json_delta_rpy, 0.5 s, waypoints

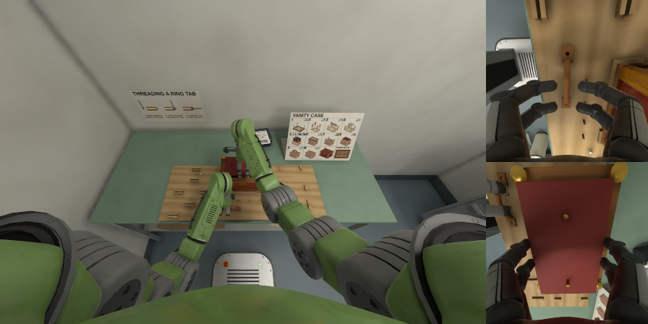R 558 0 171, -2 -1 -100, 100 1 -2, 110, tips 19 -63 148, 18 63 148, -18 63 148, -18 -63 148. L 384 87 66, 0 0 -100, 100 -5 0, 28, tips 18 22 131, 18 -21 131, -18 -22 130, -18 22 131. Base. Head 0 56. Camera 106 2 877, 56 0 -83, 0 -100 0

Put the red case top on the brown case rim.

{"right": {"position": {"x": 3.0, "y": 3.6, "z": -11.2}, "rotation": {"roll": 0.9, "pitch": -1.0, "yaw": 0.0}, "grip": 0.75, "thumb": {"thumb_x": 0.0, "thumb_y": 23.0, "thumb_z": 1.6}, "index": {"index_x": 0.0, "index_y": -36.5, "index_z": 1.5}, "middle": {"middle_x": 0.0, "middle_y": -36.6, "middle_z": 1.6}, "ring": {"ring_x": 0.0, "ring_y": 36.3, "ring_z": 1.4}}, "left": {"position": {"x": -0.7, "y": -0.8, "z": 0.3}, "thumb": {"thumb_x": 0.2, "thumb_y": 0.3, "thumb_z": 0.2}, "index": {"index_x": 0.0, "index_y": -0.3, "index_z": 0.1}, "middle": {"middle_x": 0.0, "middle_y": -0.2, "middle_z": 0.1}, "ring": {"ring_x": 0.0, "ring_y": 0.2, "ring_z": 0.1}}, "base": {"forward": -0.1, "left": -0.1, "turn_left": 0.0}, "head": {"pan": 0.2, "tilt": 0.0}}
